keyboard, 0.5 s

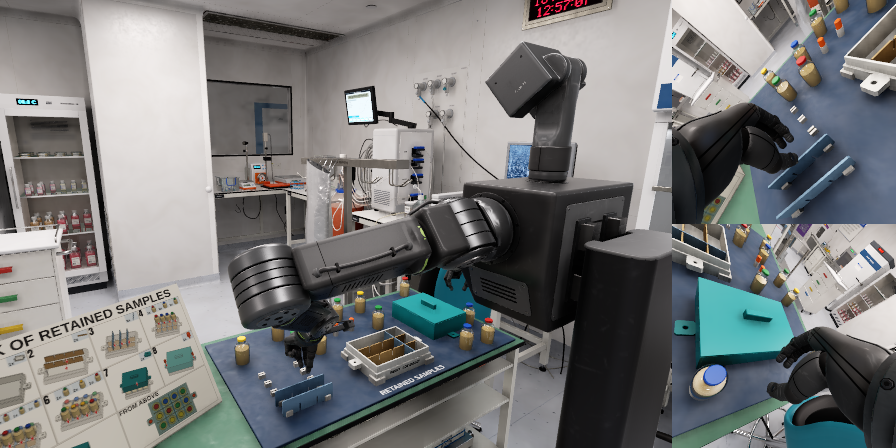R 424 502 1246, -1 100 0, -98 -1 22, 29, tips 13 18 104, 20 60 106, 5 60 105, -8 34 56, -18 33 50. L -68 527 816, 0 100 0, 45 0 -89, 14, tips 12 -26 105, 20 -53 105, 5 -52 105, -8 -33 55, -18 -33 50. Base. Camera 1515, 0 22 98, 100 -1 0

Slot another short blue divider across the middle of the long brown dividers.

L> a5 f4 s4 q2 x1
